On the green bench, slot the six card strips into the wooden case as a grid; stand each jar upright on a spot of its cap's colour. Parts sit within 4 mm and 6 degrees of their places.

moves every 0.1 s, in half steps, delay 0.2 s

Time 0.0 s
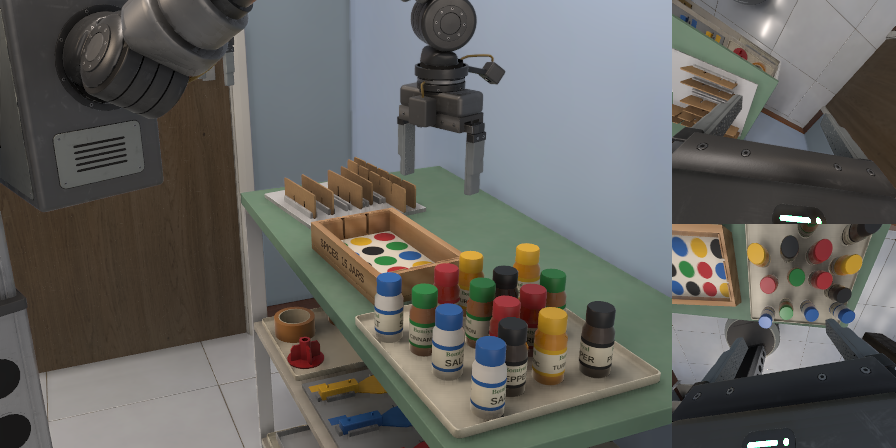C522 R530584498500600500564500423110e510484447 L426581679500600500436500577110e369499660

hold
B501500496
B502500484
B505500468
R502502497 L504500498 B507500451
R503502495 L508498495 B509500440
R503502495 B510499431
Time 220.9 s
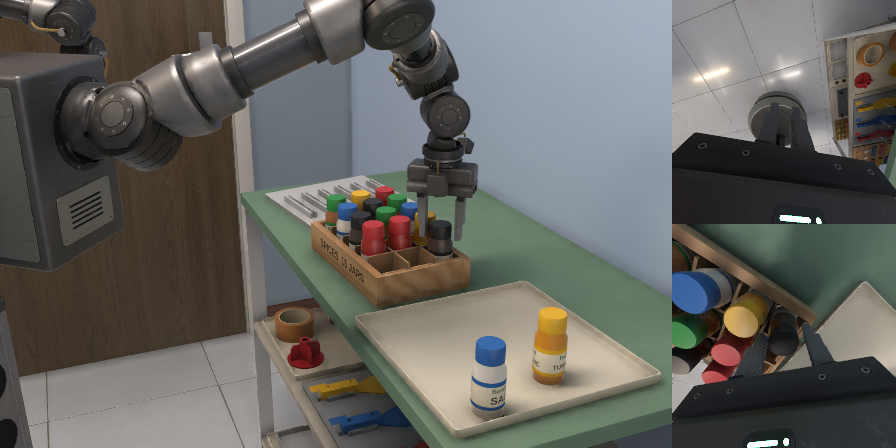C522 R538626552500600500594500465050e512523505 L364614645500600500599500484016e307525633

R500468500
R499460497
R499458494
R498468484e488478482
R501478469500500500500e490482472
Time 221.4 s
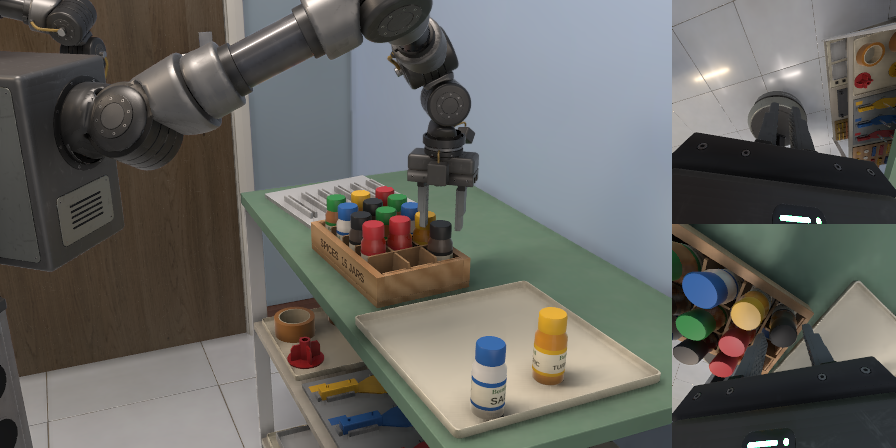C522 R539620552500600500594500465050e511519504 L365614645500600500599500484016e307525633

R503488447
R503494426
R503500404
R503500390
R503500382e479498408
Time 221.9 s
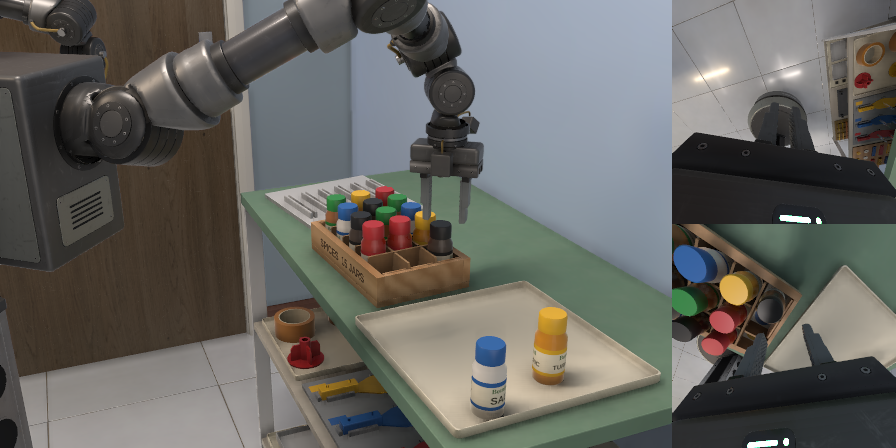C522 R539615542500600500594500465050e509516494 L364614645500600500599500484016e307525633

R504500381e469488415
R504500381e464484424
R503498378e461482432
R503498378e459480438
R505500379
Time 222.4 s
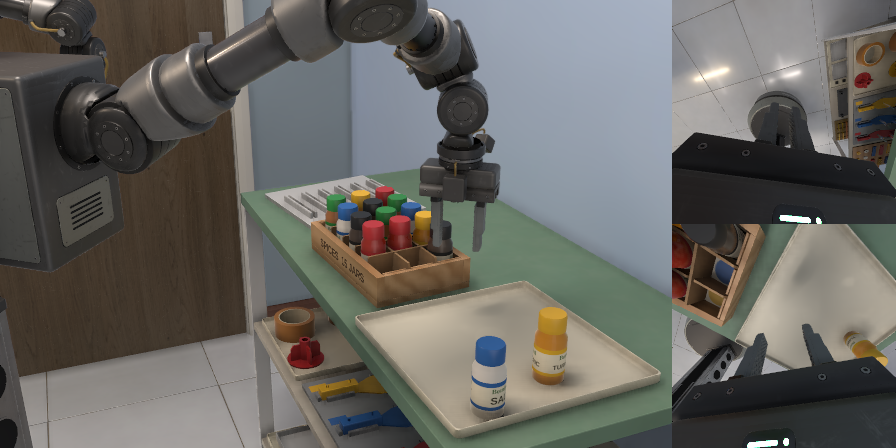C522 R540615516500600500594500465050e503515471 L365614645500600500599500484016e307525633

R505500379
R505500379
R503500382
R503500385
R502504401
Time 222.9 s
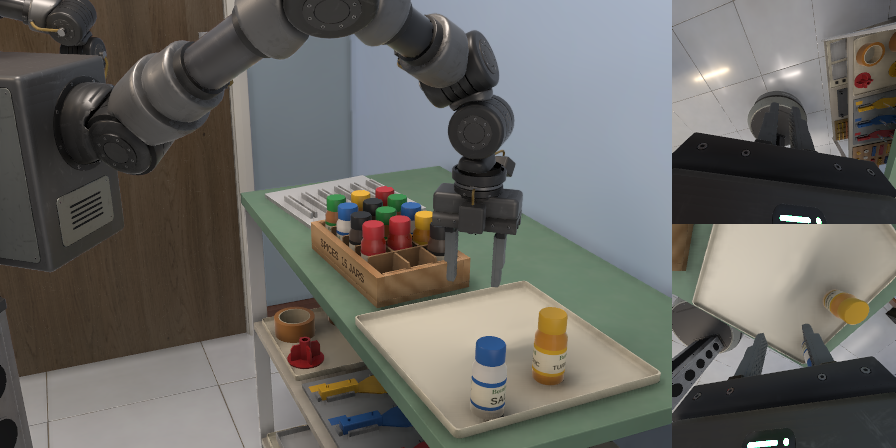C522 R541615482500600500594500465050e493512457 L365614645500600500599500484016e307525633

R502506416
R502510442
R502512461
R500512481
R500508493
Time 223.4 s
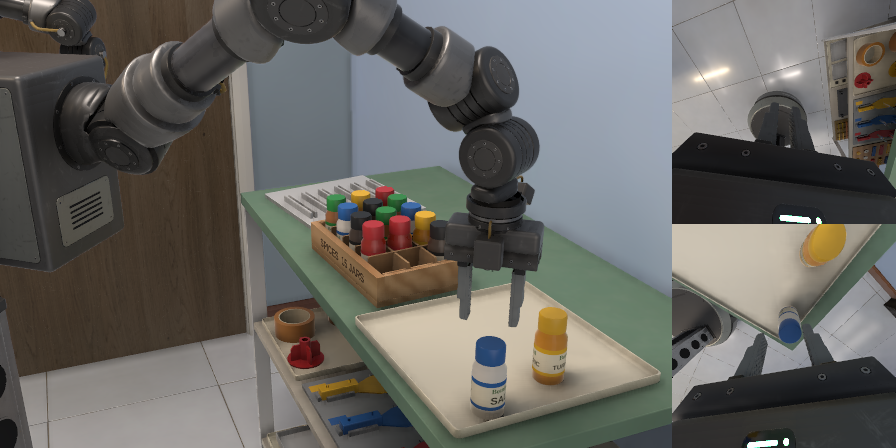C522 R542617458500600500594500465050e488512449 L365614645500600500599500484016e307525633

R501504498
R500502500
hold
hold
hold
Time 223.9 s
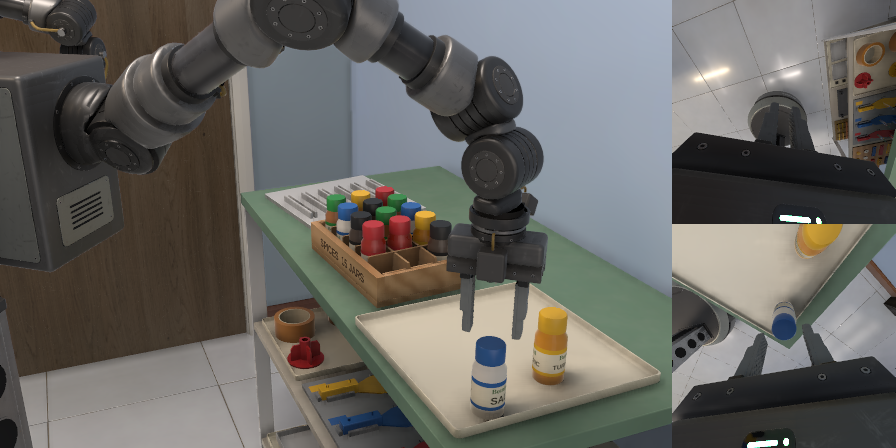C522 R542619456500600500594500465050e488514448 L365614645500600500599500484016e307525633

R500502500
R500506500
R500516500
R498524499
R498532499
R498534499
R500528500
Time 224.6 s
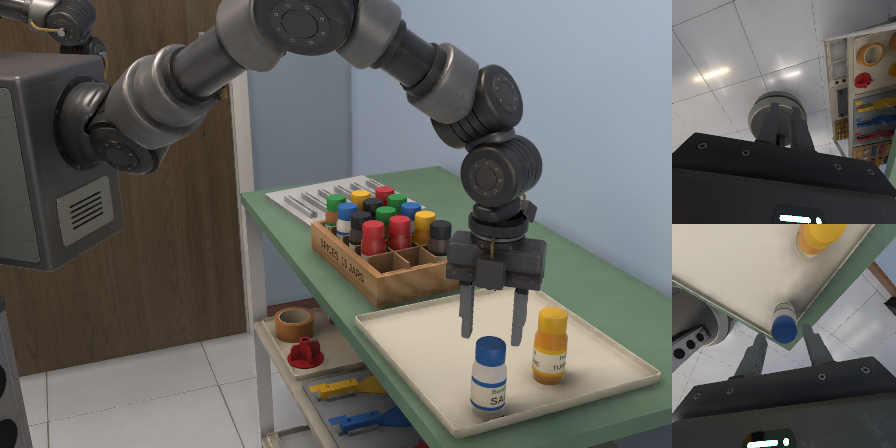C522 R542622456500600500594500465050e489515448 L364614645500600500599500484016e307525633

R500520500
hold
hold
hold
R500500500500500500483
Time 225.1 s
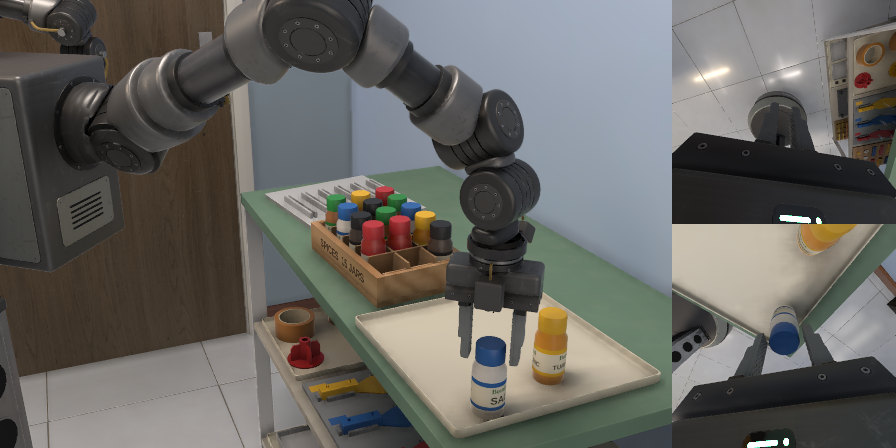C522 R542628455500600500594500465050e491519447 L365614645500600500599500484016e307525633

hold
R500500500
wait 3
R500498500500500500495
hold
hold
R500496500
R500490500
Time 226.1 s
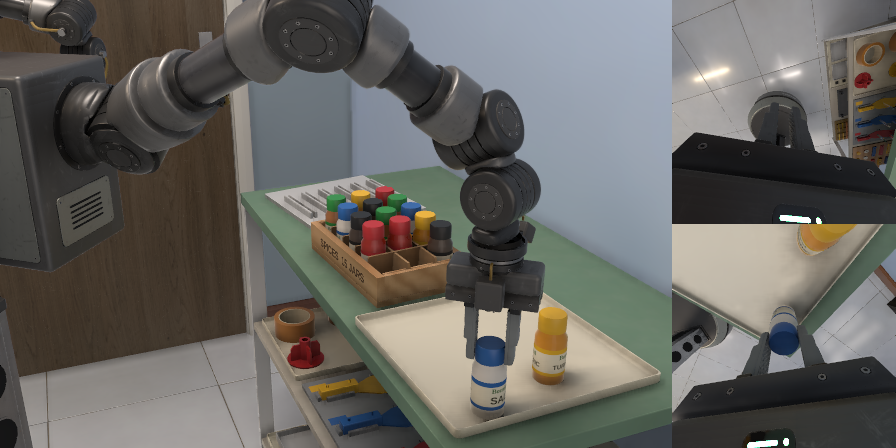C522 R542628455500600500593500465037e491519447 L365614645500600500599500484016e307525633

R498476499
R498462503
R496448509
R496444521
R492446542
